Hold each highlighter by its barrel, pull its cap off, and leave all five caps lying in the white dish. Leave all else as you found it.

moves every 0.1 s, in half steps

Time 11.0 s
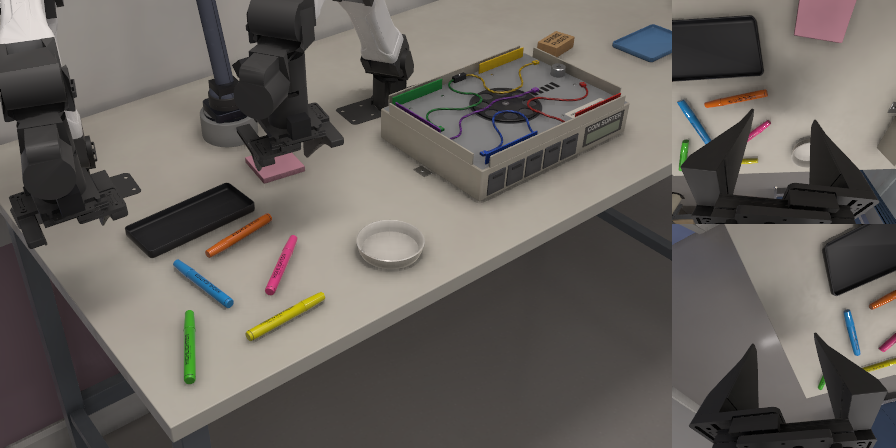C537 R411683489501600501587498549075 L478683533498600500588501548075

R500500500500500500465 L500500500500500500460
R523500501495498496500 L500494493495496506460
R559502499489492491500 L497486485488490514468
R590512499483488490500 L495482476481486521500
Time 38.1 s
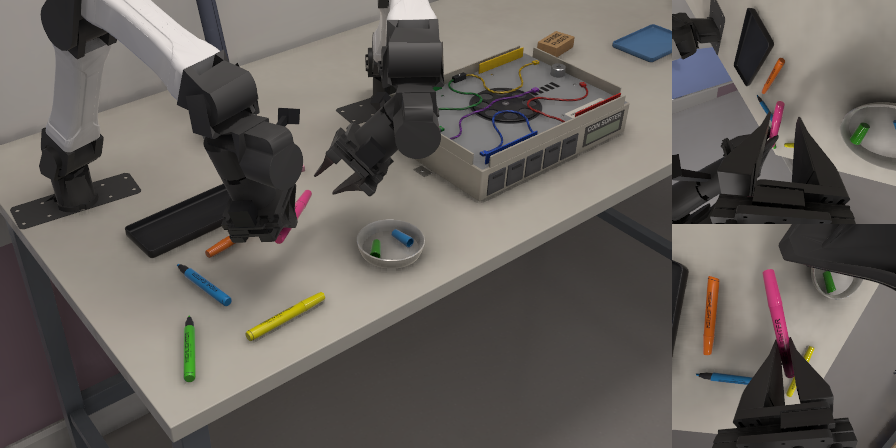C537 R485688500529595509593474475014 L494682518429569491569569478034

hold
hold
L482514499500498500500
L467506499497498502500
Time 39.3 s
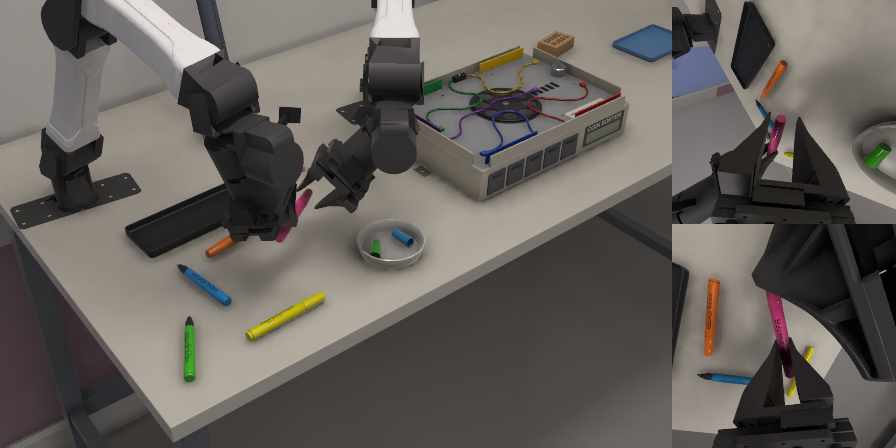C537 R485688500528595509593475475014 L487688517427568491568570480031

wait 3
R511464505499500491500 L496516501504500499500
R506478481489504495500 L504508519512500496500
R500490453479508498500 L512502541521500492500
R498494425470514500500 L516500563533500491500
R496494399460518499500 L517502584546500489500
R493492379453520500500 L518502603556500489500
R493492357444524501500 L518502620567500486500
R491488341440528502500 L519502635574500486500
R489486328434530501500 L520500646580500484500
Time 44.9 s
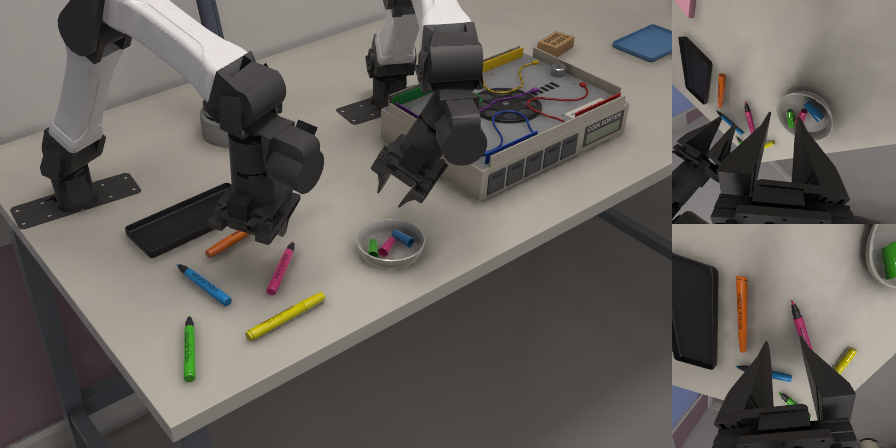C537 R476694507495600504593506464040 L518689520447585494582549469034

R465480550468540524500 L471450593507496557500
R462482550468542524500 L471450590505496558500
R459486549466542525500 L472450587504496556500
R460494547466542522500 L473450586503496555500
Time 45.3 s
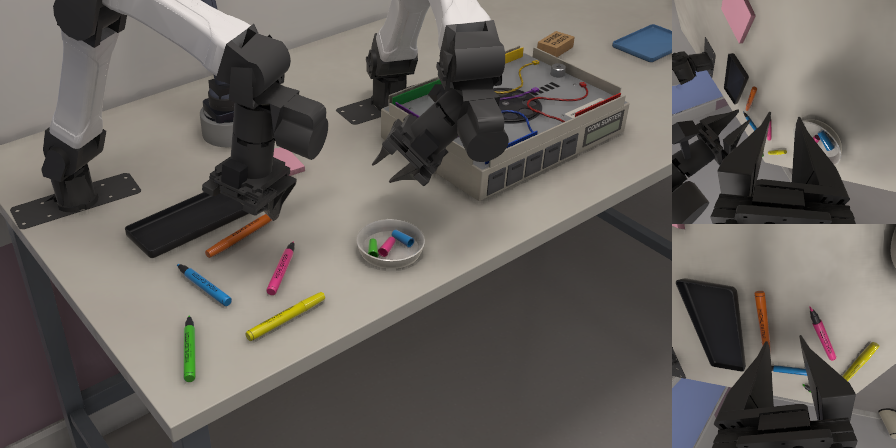C537 R474693514486599495587510452040 L516687532431572498570566475034

R468506538469536515500 L474454580501496549500
R477518526475530506500 L476458569499496540500
R484520512478524501500 L481464549497496530500
R491516501 L484468529
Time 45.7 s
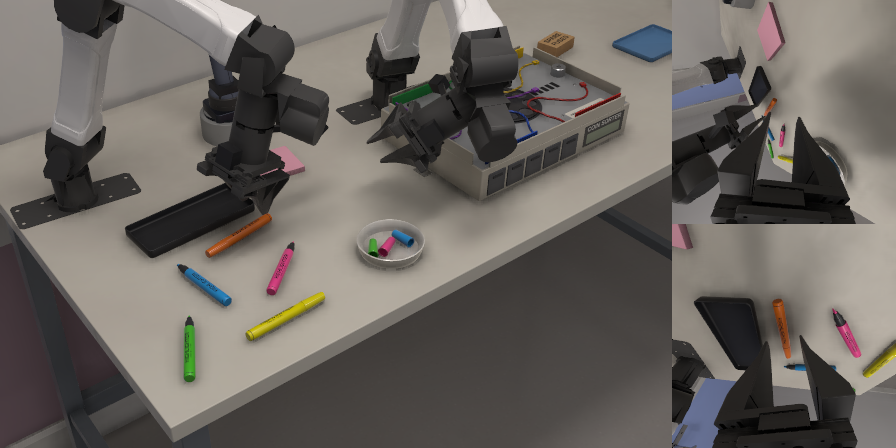C537 R470696522476596487578512439040 L514684544417556499555581481034

R501508494
hold
hold
L496478508
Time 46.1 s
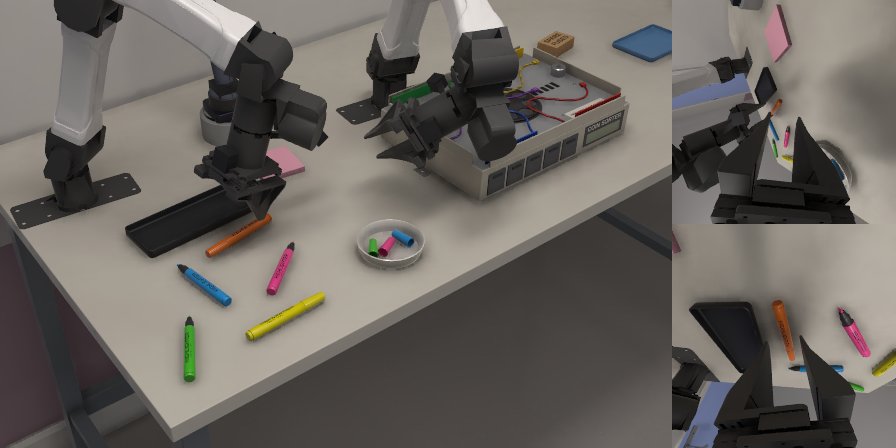C537 R469698522475596485575510435040 L513683545415553498552583480034

R504494495
R496506491494498495500 L497480510495500504500
R488524487495498496500
R483544487496498501500
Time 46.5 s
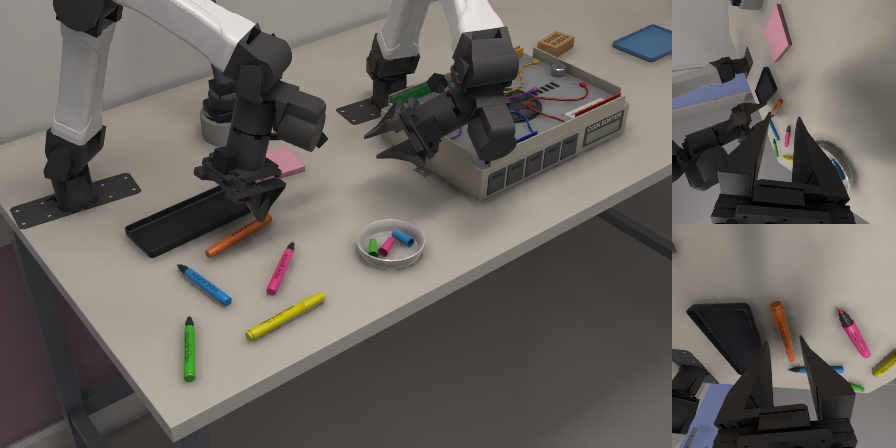C537 R469699522475596485575509435040 L513683545415552498552583480034

R482556489497498502500
R488552487
R494546485496498501500
hold
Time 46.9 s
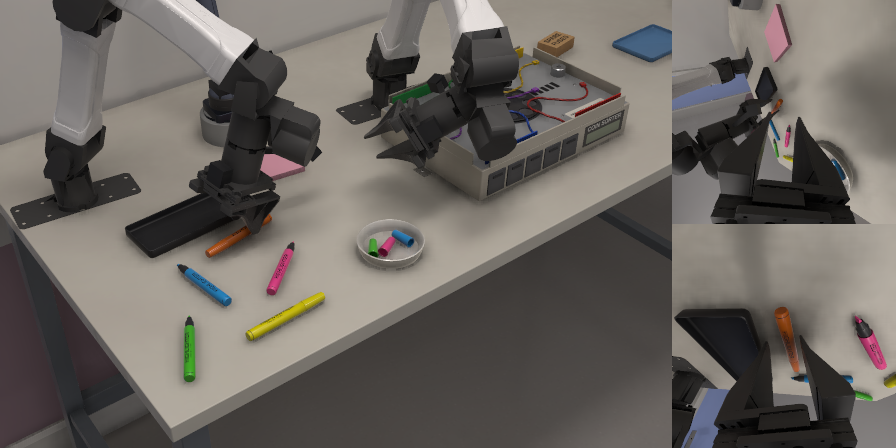C537 R466705522474595485575510435040 L513683545415552498552583479034

R499526486
hold
R493520490498498504460
hold
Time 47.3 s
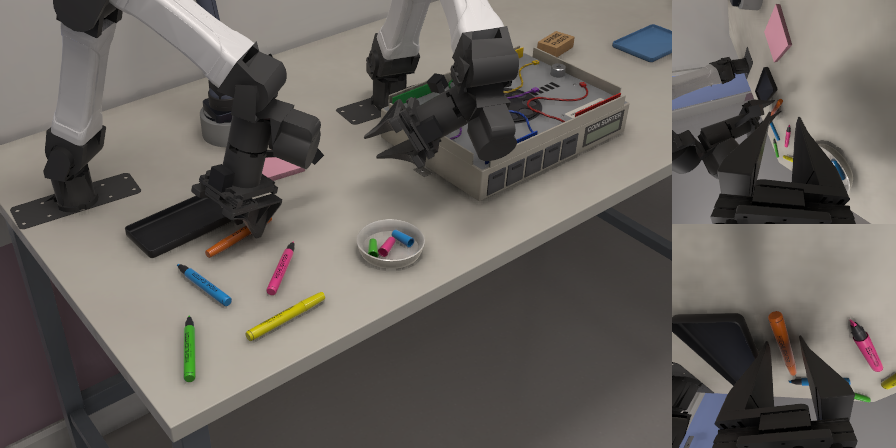C537 R467706521476596484575508435028 L513683545415552498552583479034

hold
hold
R490514493 L492480503
R493488493497496502500 L477486475
R498464494496492498500 L456492443498498504500
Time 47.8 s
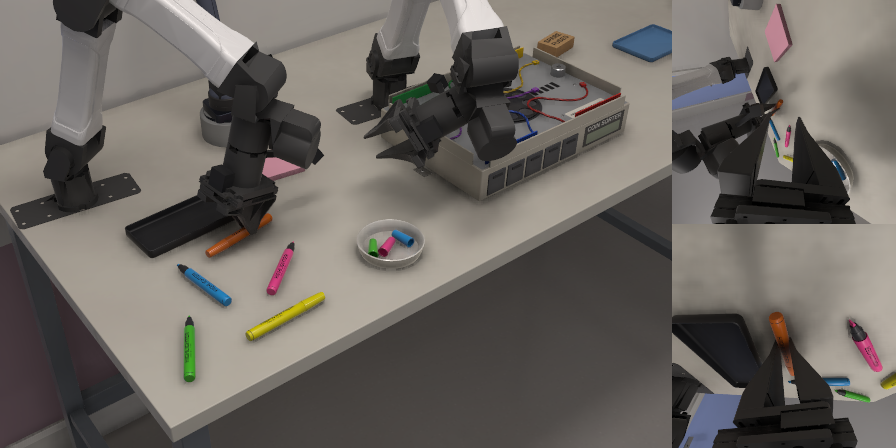C537 R467706521476596484575508435013 L512683544415552498551583480034

R501456494491486491500 L435492414499498506500
R506452495485480486500 L417492390499500506500
R511446495479474478500 L409498385
R512448496476470478500 L409498388506496508500
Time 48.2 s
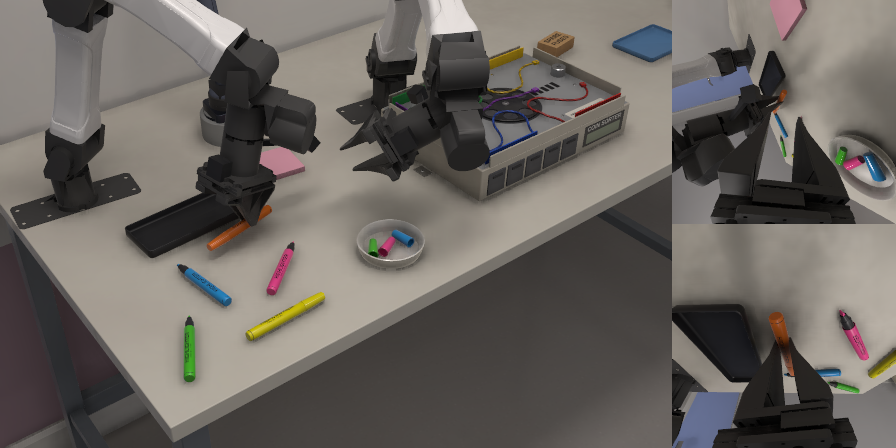C537 R468701521483596478579501439013 L501681531414552500550583476034

R513458501476466478500 L411496394
R517462500475464479500 L412496396509494509500
R522464496474464477500 L409498403509496509500
R524462495474466474500 L407500409
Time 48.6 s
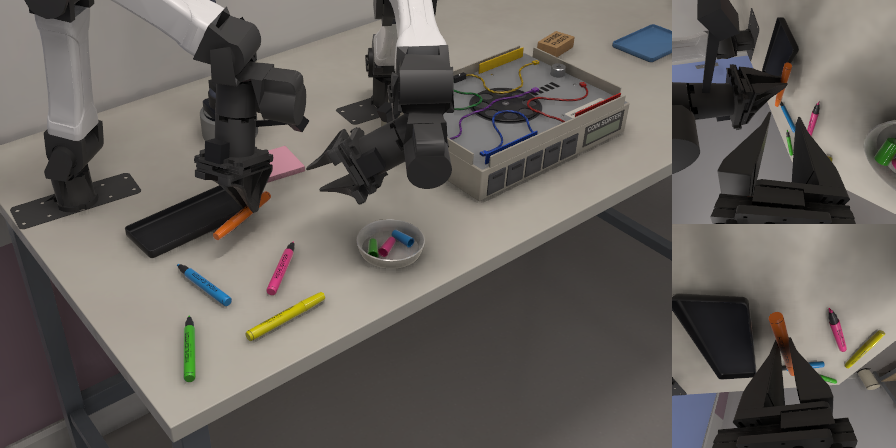C537 R470696522495595468587488451013 L489680517414550499549584475034

R525460494474466474500 L402504420513498508500
R525456494474468474500 L404508429515498507500
R529446496476470478500 L412514440
R530440498480476482500 L427524461517496507500
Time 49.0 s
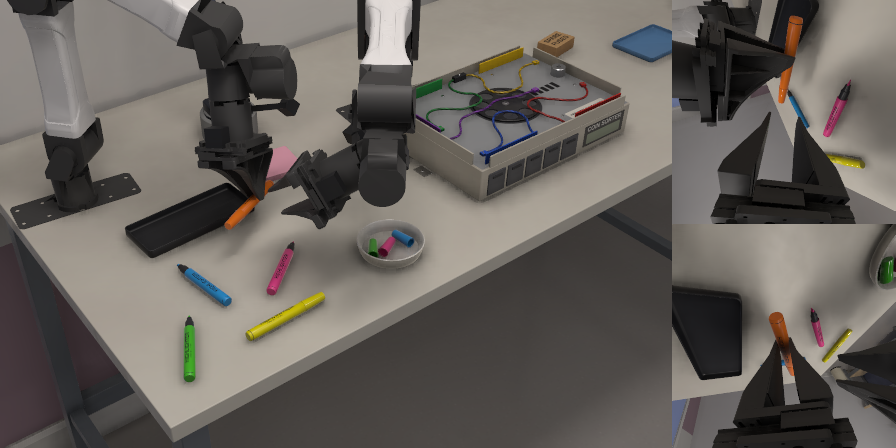C537 R473690522509591461590475464013 L476680505413549499547584472034

R523452498486484491500 L450530489524496505500
R518468497490490497500 L468526504522496504500
R515474497
L488510497508498504500
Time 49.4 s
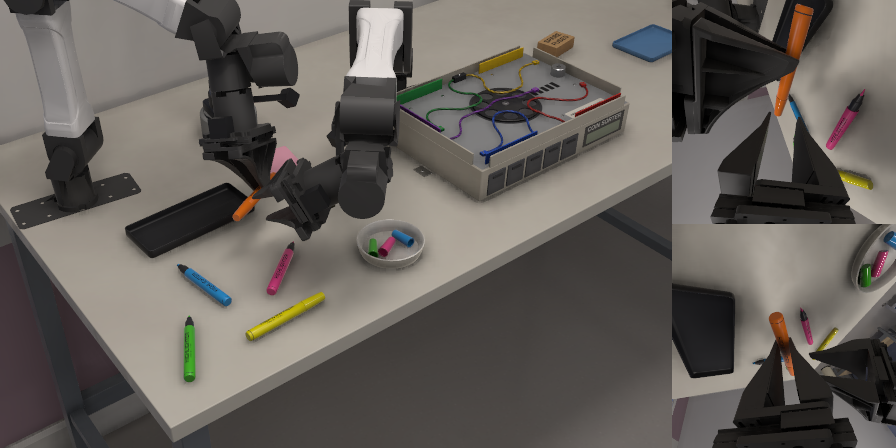C537 R475687522513590458591472468013 L472682506412548502547586480034

hold
hold
L473494497497502507500
L456480500493502507500
L442480502491504509500
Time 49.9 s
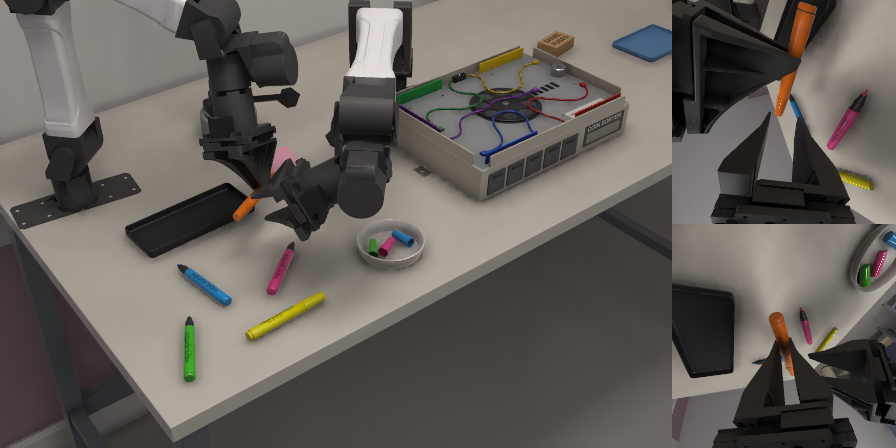C537 R475687522513590458591472468013 L471682506412548502547586481034

L439486505491504509500
L448476500
L464468494486500508466
hold
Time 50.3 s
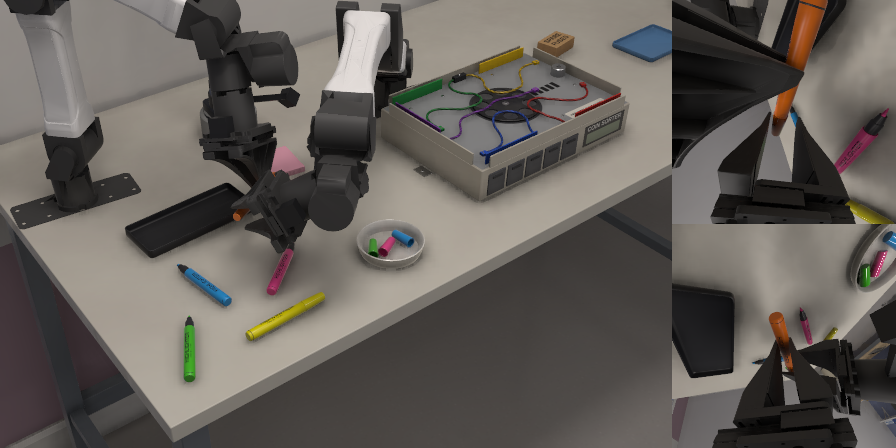C537 R475687522513590458591472468013 L463686507412547505545587481025

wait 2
R506490505 L496470488488498501500
R515492524508492494500 L500478476481496501500
R526496546520490490500 L502482459472496503500
R534494567529484486500 L502478442462496503500
R542492588539480482500 L500472428452496505500
R548492606545476480500 L499464417443496507500
R555490623552472477500 L499458407436496507500
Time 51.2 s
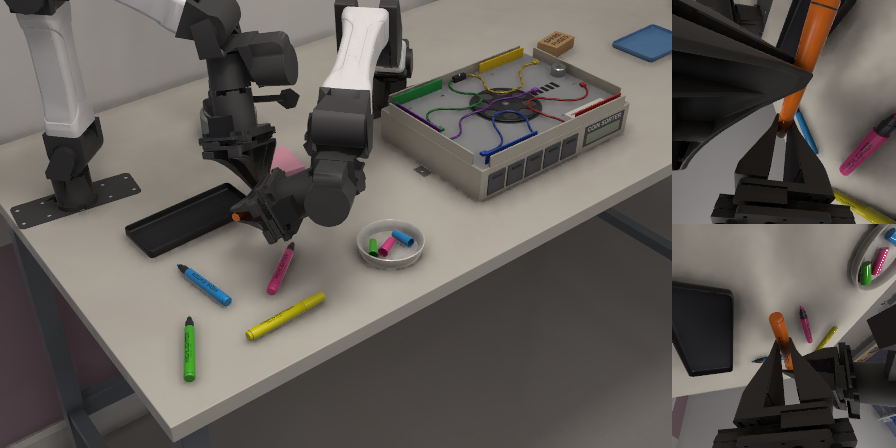C537 R475687522514590458591472469013 L463685506411545504544588481014

R558488638558470475500 L499452397429494507500
R563486647563466474500 L499448390424494508500
R560486647 L497446391424496508500
hold
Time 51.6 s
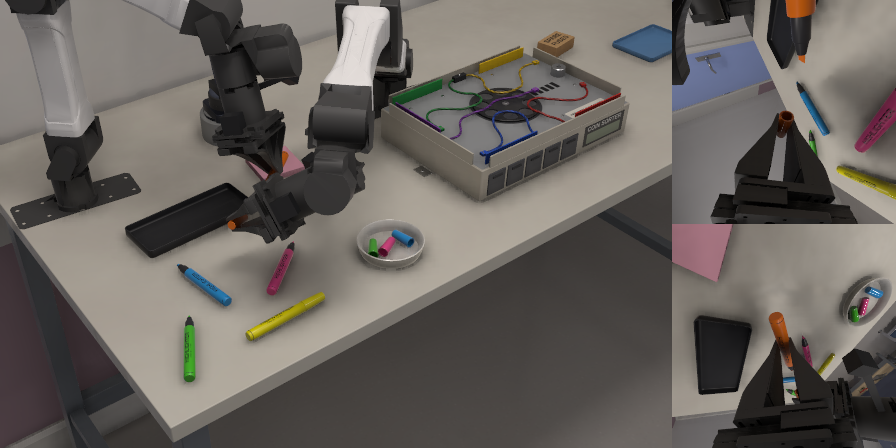C537 R480687536523595479592471474013 L462682497410543493542583463014

R528486556
hold
R517490513508498494500 L511486482484498499500
R505496489504508505500 L537478493482500489500
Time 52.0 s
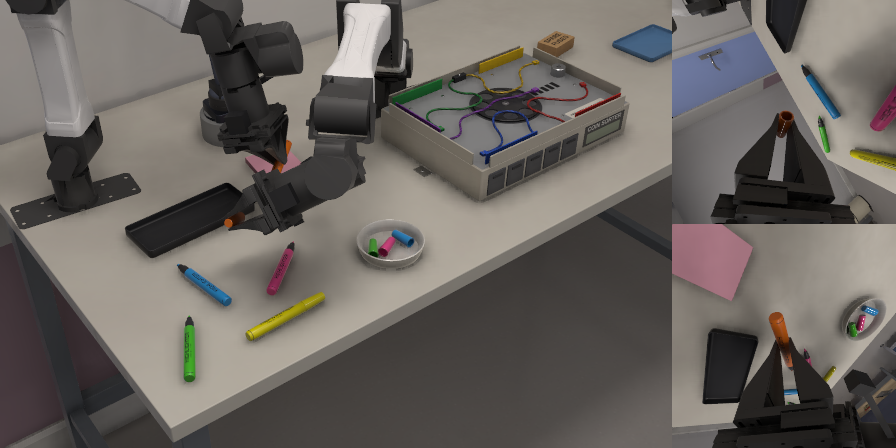C537 R481687540525596485592472474013 L462680494409541490541580456014

R491504467500520517500 L569472507478502476500
R481508450498530528500 L603480526481504464500
R471512440497540537500 L625488546484508455500
R461516437498544541500 L635492560487510448500
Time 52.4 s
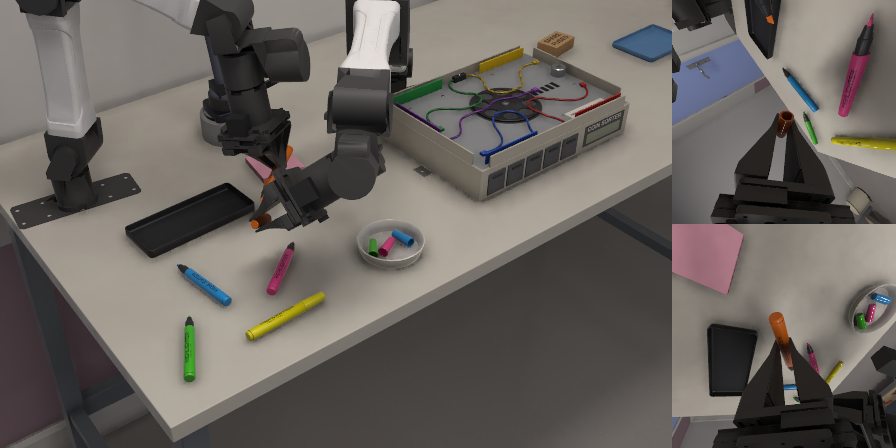C537 R480688535515598484591480464013 L473682496415552489550572453014

R458516442496544542500 L635490567486514446500
R456518446497544544500 L632490572484516445500
R457522447496544542500 L631498575484518445500
R459526451496542542500 L635508563480516442500
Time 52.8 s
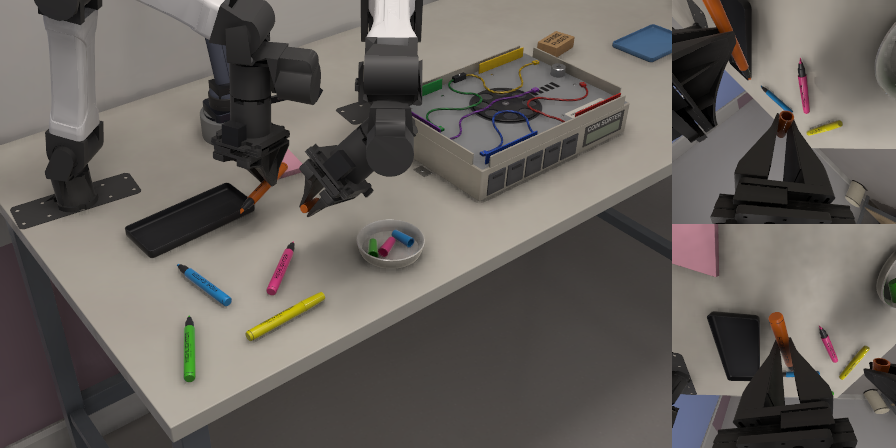C537 R475690528494598483586496448013 L490683504428569490562557447014

R460530452495540541500 L636518547476516443500
R464540457495534534500 L633524540473516443500
R469548461495528524500 L625530536476516446500
R475544469 L606530524476514453500
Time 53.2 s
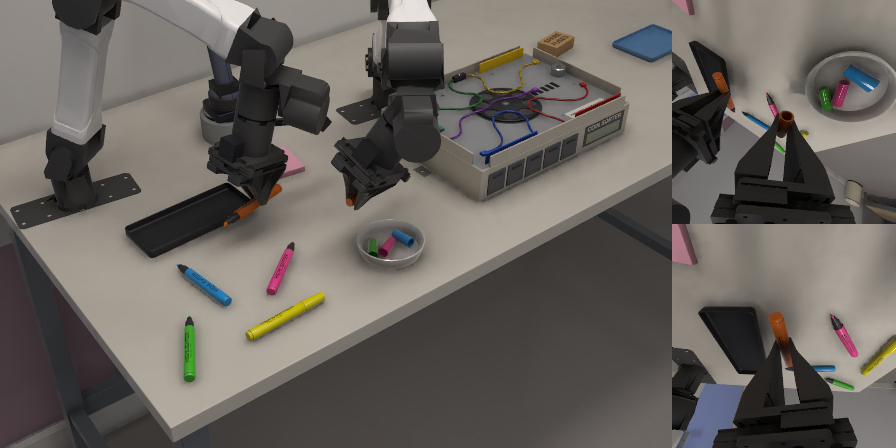C537 R472695523479597485577507437013 L507688513445583491570540441014

R481538477 L584528511476512463500
R484532485496508508500 L561520495477510472500
L541512485
hold
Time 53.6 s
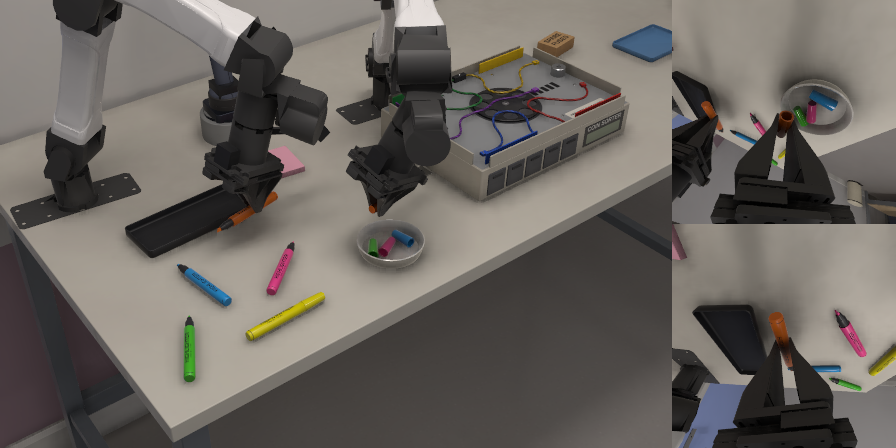C537 R470697522476596485576508435013 L514694515454588490572531437014

hold
L514486485
hold
hold
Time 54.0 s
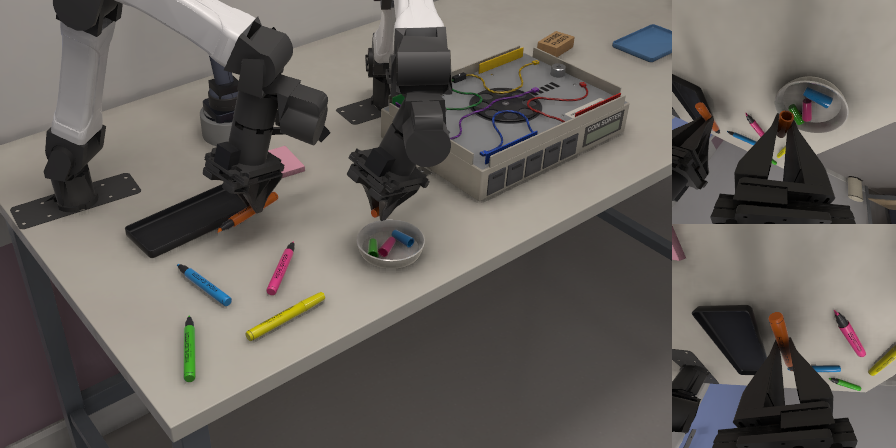C537 R470697522477596485575508435013 L514695514455589488572528436014

R491534487496502505500 L507496493490490497500
R485546486496500505500 L501510492492478499500
R481560484496500508500 L500520490492470499500
R478564484496498508500 L499526488492466499500
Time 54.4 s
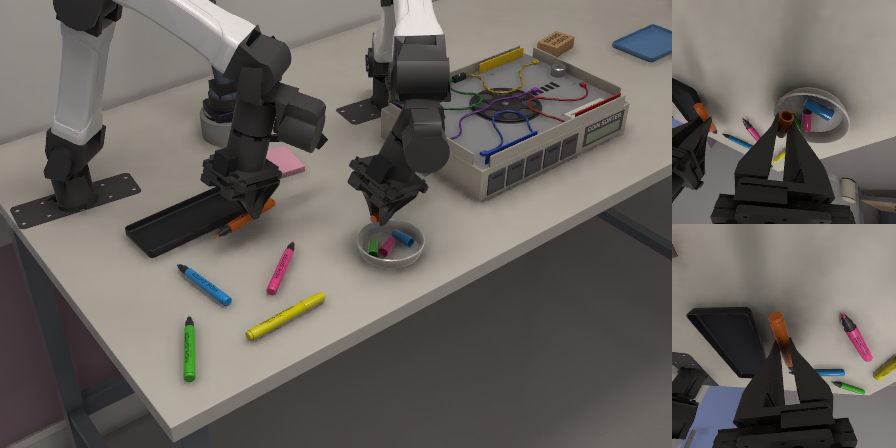C537 R469700522476596485575509435013 L514698516455589488574529440014

R485560483 L500534483493472497500
R491550484497498502520 L501538482495480496510
R495538486 L503528483495488496508
L502518486496492498500
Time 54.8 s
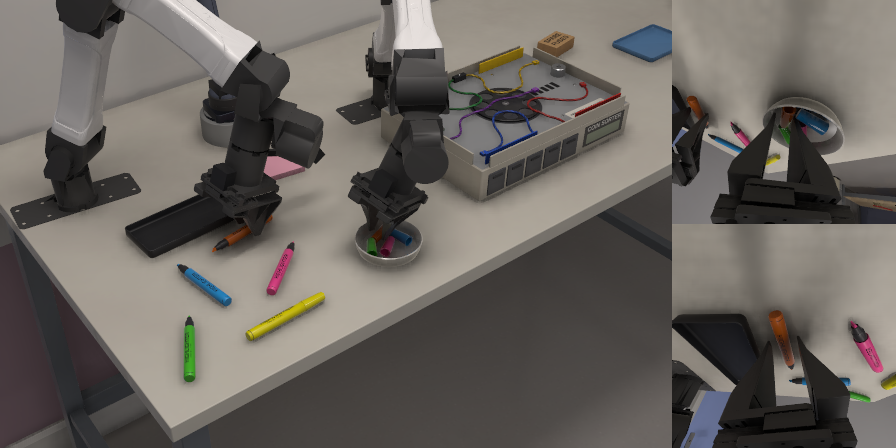C537 R467706522475595484575509435033 L514704515457589484580529447022

hold
R496514491 L504508492
R499482496502500499500 L502476489493496497500
R503448498505500494500 L503440488490498497500
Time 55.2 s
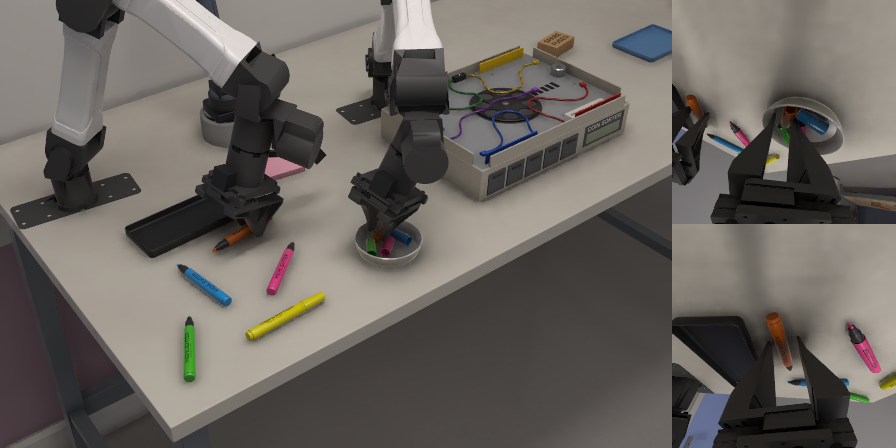C537 R468706521476596484575508435033 L514704515457589483580529448022

R508424477509502486500 L506416491486502495500
R515406452514506478500 L512400496483506490500
R518416420517508473500 L516400508476508480500
R517440401521508475506 L521410522470512472512
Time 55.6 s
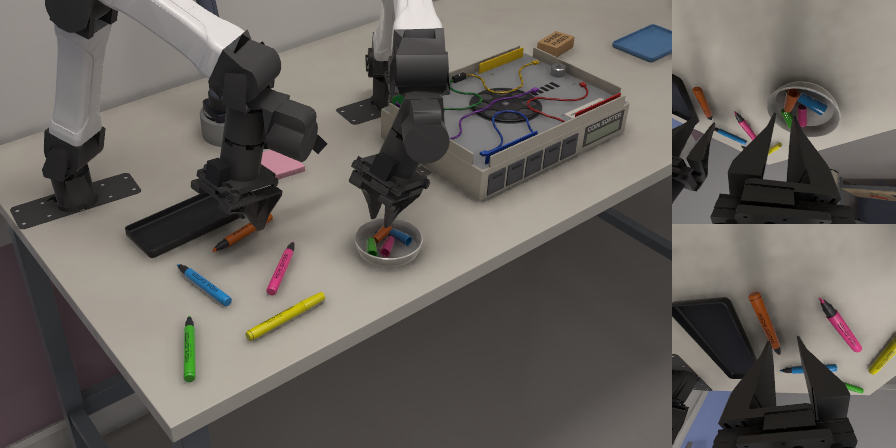C537 R470697513483598489572505431033 L515695514460589479581524446022

R514462393524504475500 L514418529469514464500
R514474393525502477500 L502428530468516459500
R517486394527498476500 L486426498464512457500
R520492394528498474500 L474424467459508458500
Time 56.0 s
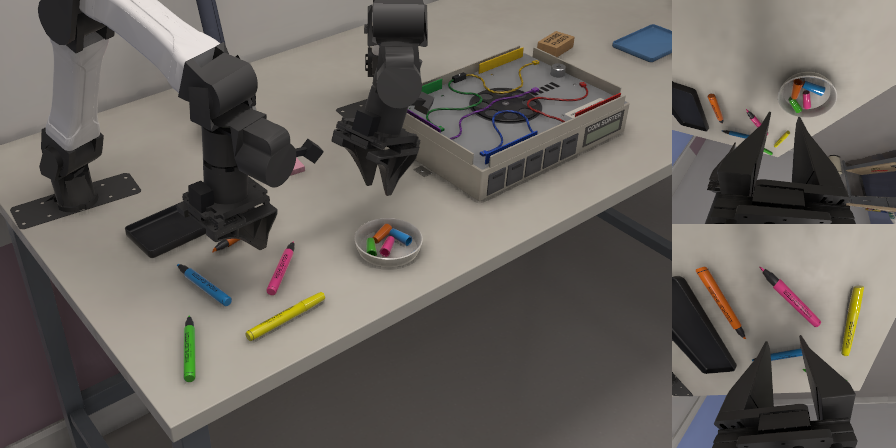C537 R472693494494600497568502427039 L513685519472591471579505439034

R520496394527498473500 L464442447462506458500
R521502396529498472500 L461464439467506457500
R523514402528500470500 L459470431465508456500
R524526411528500470500 L459470423463510455500
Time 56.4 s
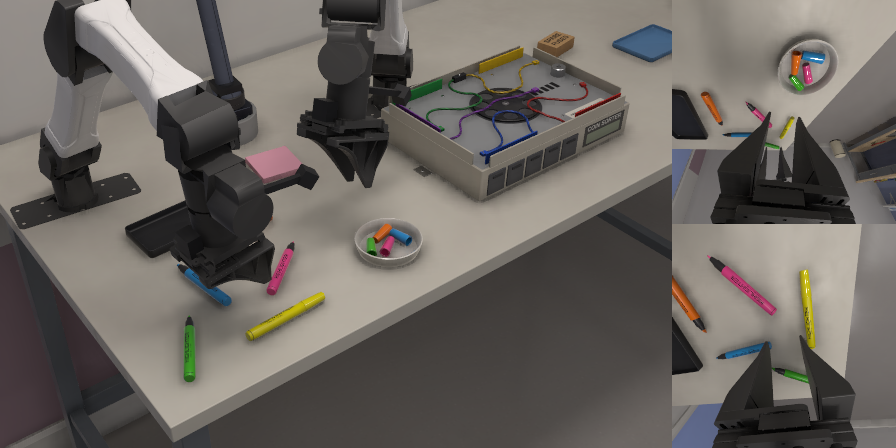C537 R474693476508600505565499424039 L505680514486591460573482434034

R528536426522500472500 L461480419465510456500
R530540443516498474500 L461490419467510455500
R522540472513498481500 L467496420471508460500
R515538494511498487500 L474498423473506466500
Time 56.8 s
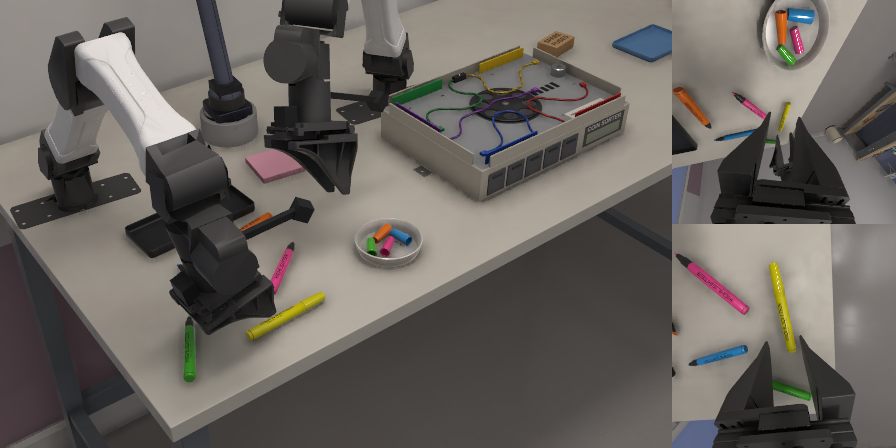C537 R476699468516598512564499423039 L498679507499587450564462433034

R512530499509498491500 L486496436
R507524500 L495494449
L500494463487500489500
L500494473
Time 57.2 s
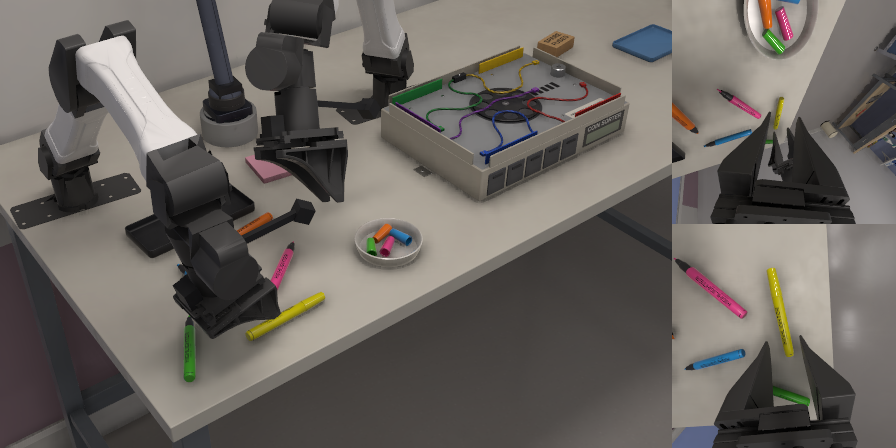C537 R478699468519597513564498423039 L497679502504584446561455435034

hold
R501526502
R503542508504498499500
R508560514506496501500
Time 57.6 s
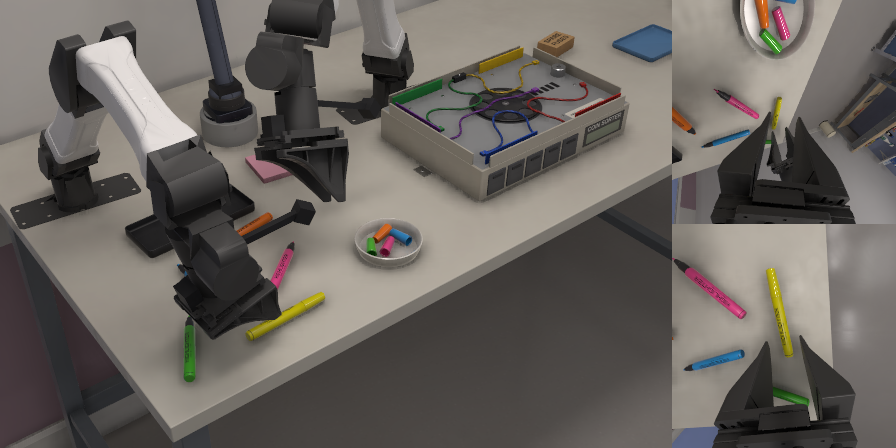C537 R478699468519597513564497423039 L498679502505583445561454436034

R509574519507498503500
R508578514505500504500
R509572509
R509562506
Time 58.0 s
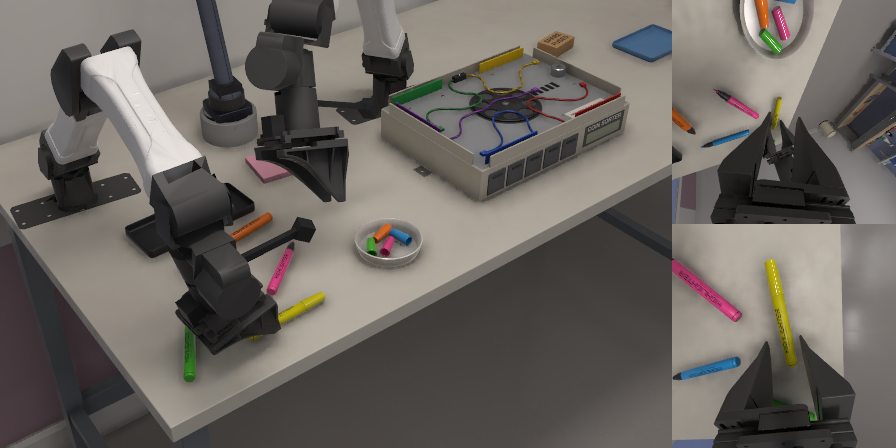C537 R478707469518597515565500424039 L498679502505583445561453436034

R511548505501500502500
R508538504
R508536504501502502461
hold
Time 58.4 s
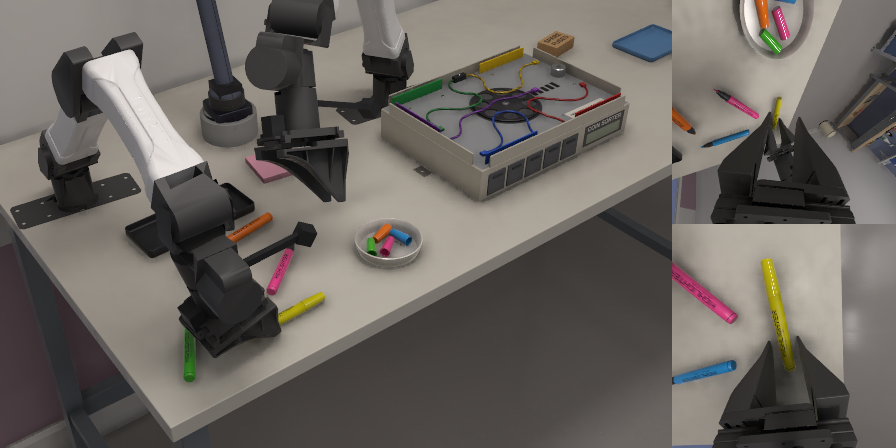C537 R479708468519597513565498424021 L498679502505583445561453436034

hold
R501534514505500506500
R501528514 L493500480
R500490510502500506500 L488500479500500497500
R500448507498502504500 L479500478503498498500
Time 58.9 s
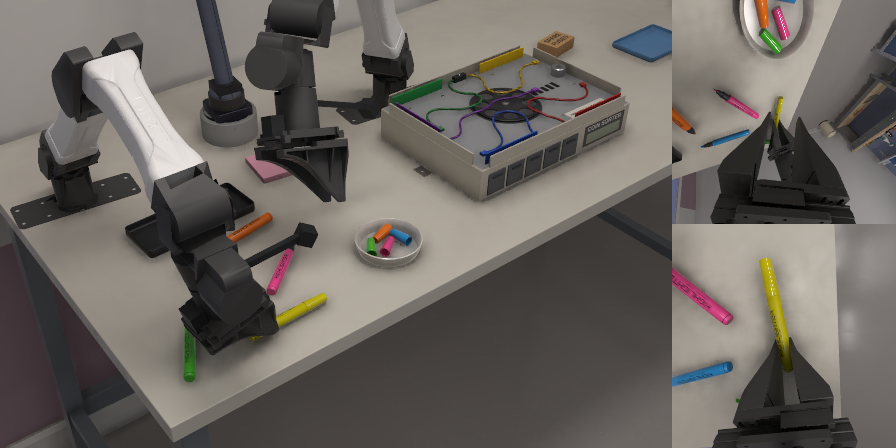C537 R479708468520597512564497424014 L497679502505583444561453436034

R500418517 L472502468505496496500
R502392526496502505500 L473510470
R501376536495502504500 L483520473508494497500
R501370546 L494524477506492498500
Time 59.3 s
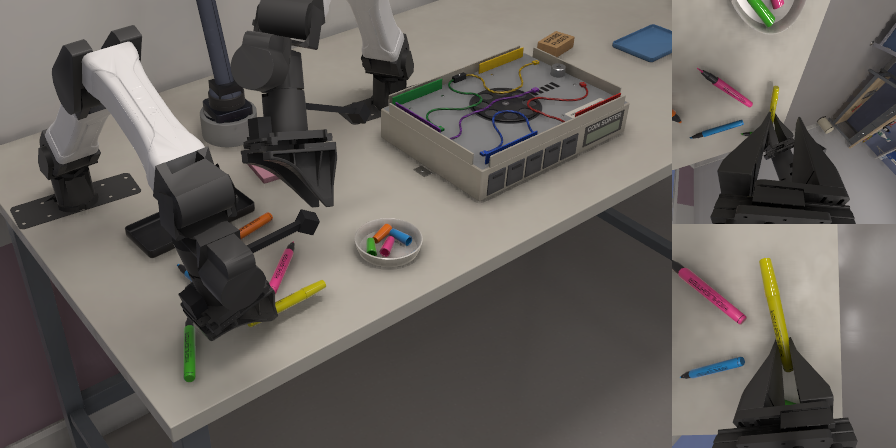C537 R479703470517597515564500424014 L494676495504582442561452437034

R498382548497504502500 L503522488
R496402545
R494426536499506506500
R494444526
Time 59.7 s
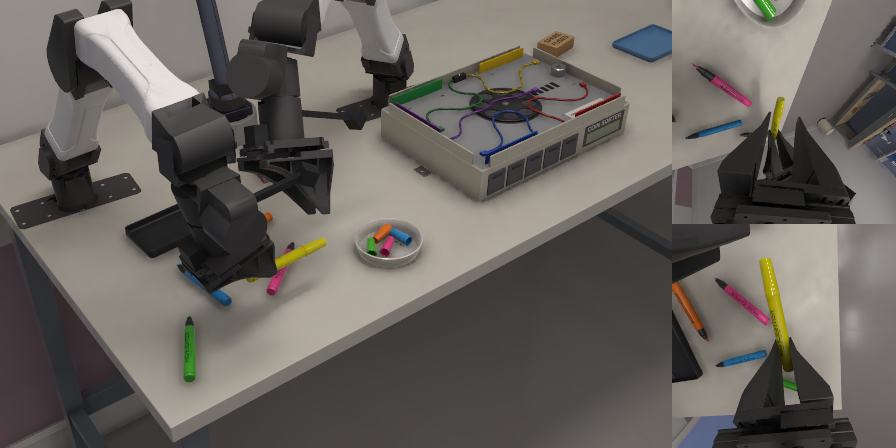C537 R479689477517598514564500423014 L493677493505582443562453438034

R495456516498504504500
R499460508
hold
hold
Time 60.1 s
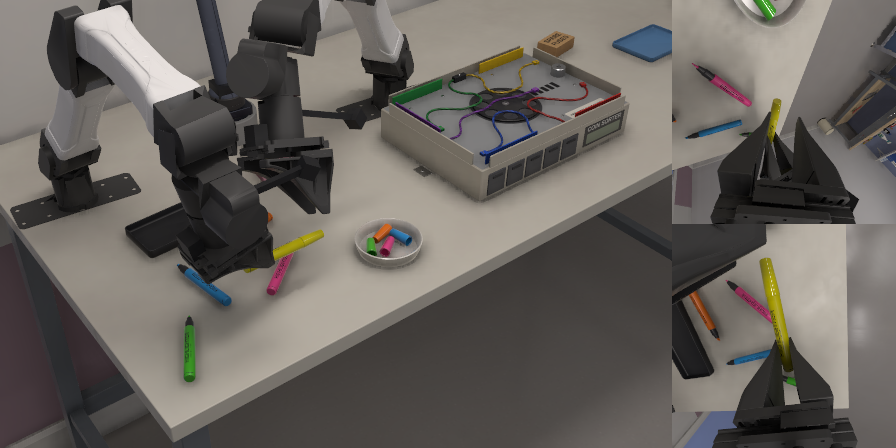C537 R478688479514598517563504423014 L493677493505582443562453438034

L504540495506496501500
L502564489505496504500
L501580482505498504500
L500590476507500503500
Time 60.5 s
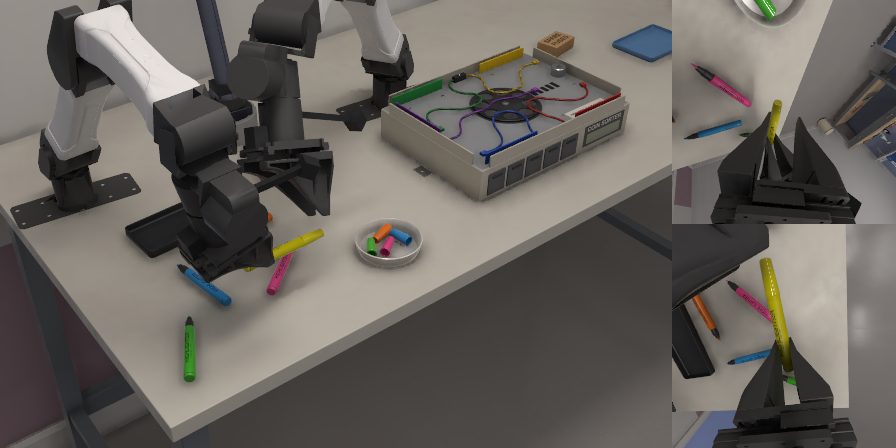C537 R478687479514598517563504423014 L493678493505582443563453438034

L496576468504502502500
L491550464500504503500
L489528468
hold
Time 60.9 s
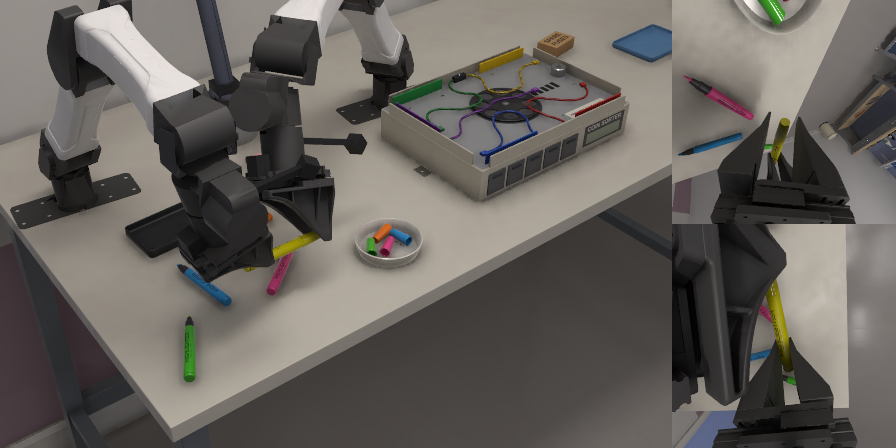C537 R478687479514598517563504423014 L493687491505584446563455437034

hold
L492504476495504504466
hold
L495508479
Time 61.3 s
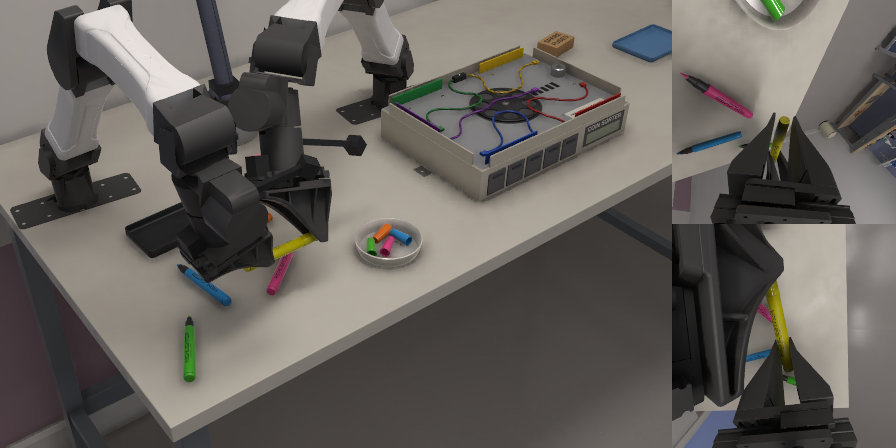C537 R478687479514598517563504423014 L493687490504583445563455437013

hold
R502470496 L501508484498502501500
R488488484488502504500 L525510507507496493500
R472506468485504511500 L553512536516490481500
R455514451481508519500 L581518557526486471500
R438518439476508525500 L605524577535480463500
R424520429474510532500 L628526595544478455500
R410520420470512537500 L649528610551474448500
R398522411466514542500 L663528622555472443500
R388522403463514544500 L674528631561472438500
R388522403463516544500 L672526632561472438500
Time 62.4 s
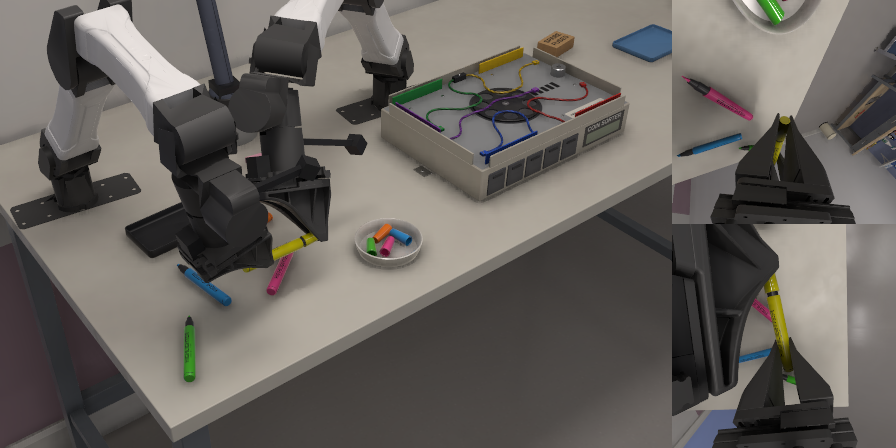C537 R475689477511598514562504422014 L496688493510585449562454436013

hold
hold
hold
R511506485498496494500 L519492513504498505500
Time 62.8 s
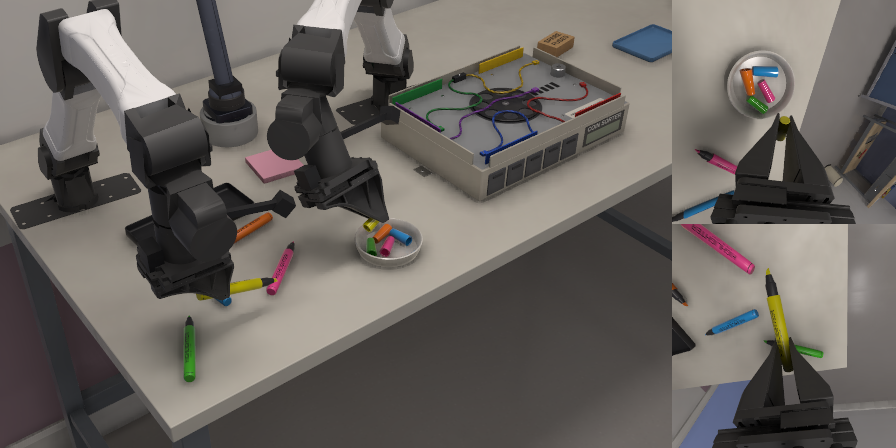C537 R463691467496600502557504418014 L515690505532590469560456433013

R536514481504492482500 L522488499495496521500
R553520484509490471500 L528490494492492533500
R565524485511486465500 L531490492491492541500
R566528489515486462500 L531484488487492544500
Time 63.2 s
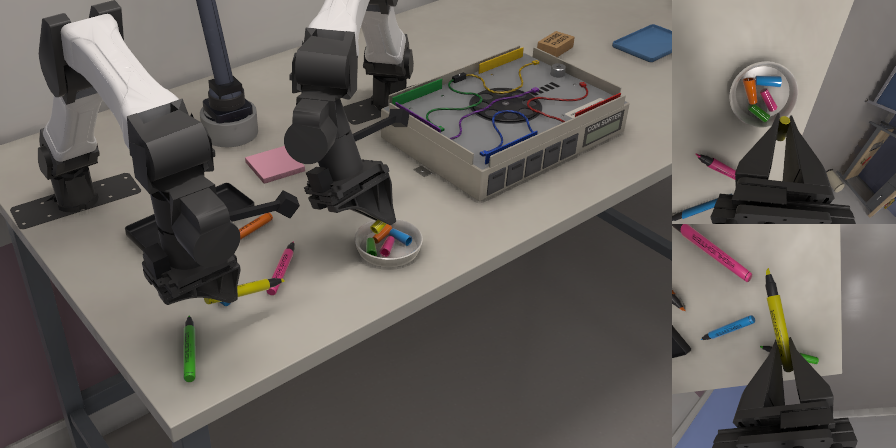C537 R466692466501600503558502419014 L518692506528592473565461434013

R562528494515486462500 L525486487486494542500
R557536503515486467500 L515494487488498538500
R549546514516486474500 L507502490490500530500
R539548516 L502506489492502523500
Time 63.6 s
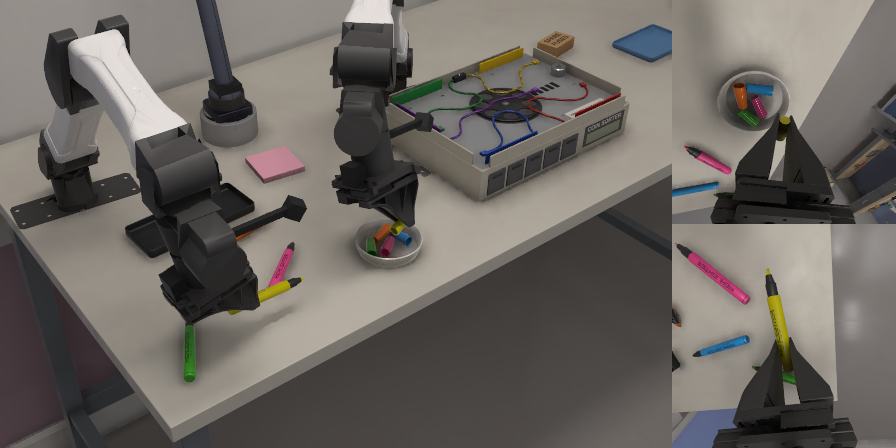C537 R474696467515598511563499422014 L525694506513595472575472440013

R529548516 L497504490
L493496487
R513532511506496495500
L497488490
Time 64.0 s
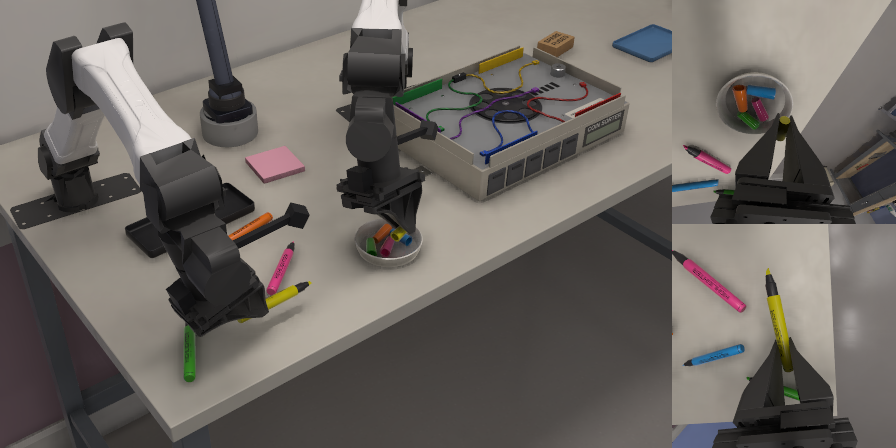C537 R476699467518597513564498424014 L524696506508596472577476440013

hold
R507528513 L500492493494502502500
R509540516509500499500 L499520498497492500500
R513554518509502499500 L498552501503480498500
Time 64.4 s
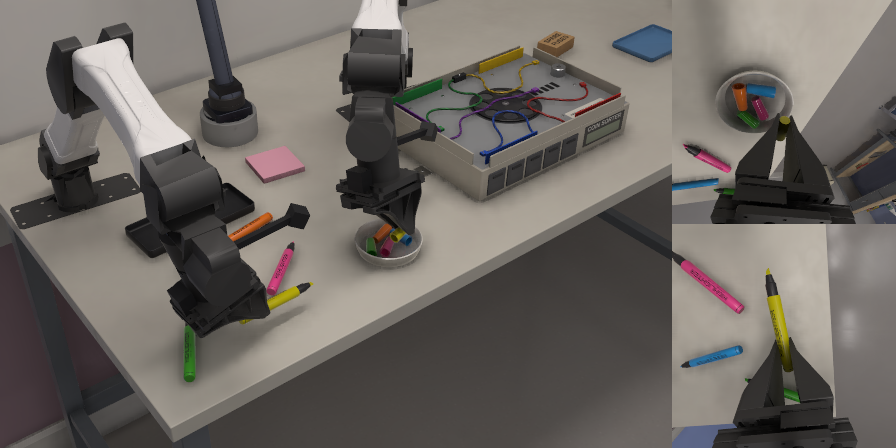C537 R477700467519597513564498424014 L524696505508596471577476440013

R514566519 L498568504505472496500
R516570518509502499500 L498576504505468496500
R516566515 L501576504
R517558513506502498520 L501566504505480496510
